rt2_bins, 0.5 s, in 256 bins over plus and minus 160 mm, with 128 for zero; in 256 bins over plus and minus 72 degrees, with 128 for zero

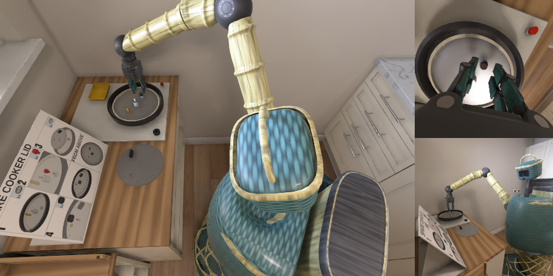R 782 -331 909, 0 0 -100, -87 -49 0, 34. Base. Camera 117 228 1672, 24 -49 -84, -89 -46 1

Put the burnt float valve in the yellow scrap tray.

0 128 127 105 128 128 128 178 128 128 128
